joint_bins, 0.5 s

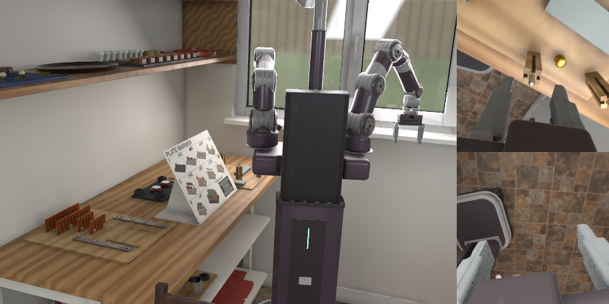R joints 47 18 6 112 0 43 -47, 304 -452 235, 0 0 -100, 0 -100 0, 94. L joints 3 12 37 109 0 22 93, 371 202 123, 0 0 -100, 99 11 0, 42. Torso joints 727. Base. Camera -1830 148 717, 96 9 -26, 10 -99 2

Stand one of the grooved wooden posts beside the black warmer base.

128 128 128 128 128 128 128 255 128 149 141 118 122 102 133 115 128 128 128 128
